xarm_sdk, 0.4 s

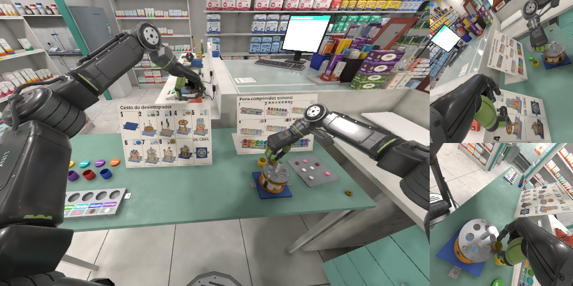R 550 -146 114, 1 0 -100, -26 97 0, 7, tips 8 32 124, 21 62 125, 7 45 70, -10 42 62, -21 41 56. L 604 201 321, 0 -1 -100, -64 77 0, 16, tips 17 -25 107, 17 -69 108, 7 -44 74, -10 -41 66, -21 -39 60. Base. Camera 108 16 557, 74 14 -66, 19 -98 0
right.set_servo_cartesian([549.7, -146.4, 114.5, -179.9, 0.3, -164.9])
right.set_gripper_position(59)
right.move_thumb(8.1, 31.7, 123.7)
right.move_index(20.6, 61.9, 125.0)
right.move_middle(6.7, 44.8, 69.7)
right.move_ring(-10.1, 42.0, 61.9)
right.move_little(-21.3, 40.6, 56.2)
left.set_servo_cartesian([603.6, 201.2, 321.1, -179.8, -0.3, -139.9])
left.set_gripper_position(143)
left.move_thumb(17.1, -24.9, 106.7)
left.move_index(17.1, -68.7, 108.1)
left.move_middle(6.6, -43.5, 73.7)
left.move_ring(-10.2, -40.6, 66.1)
left.move_little(-21.2, -39.3, 59.6)
base.move(0.0, 0.0, 0.0)

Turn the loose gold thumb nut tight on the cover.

right.set_servo_cartesian([549.6, -146.7, 114.6, -179.9, 0.3, -165.0])
right.set_gripper_position(77)
right.move_thumb(15.4, 28.7, 123.7)
right.move_index(15.0, 65.3, 125.0)
right.move_middle(6.7, 44.8, 69.0)
right.move_ring(-10.1, 41.9, 62.1)
right.move_little(-20.9, 40.6, 56.2)
left.set_servo_cartesian([603.6, 201.1, 321.1, -179.9, -0.3, -139.9])
left.set_gripper_position(146)
left.move_thumb(16.4, -24.8, 106.9)
left.move_index(17.0, -67.9, 108.1)
left.move_middle(6.6, -43.8, 73.2)
left.move_ring(-10.3, -40.2, 65.7)
left.move_little(-20.8, -39.4, 59.7)
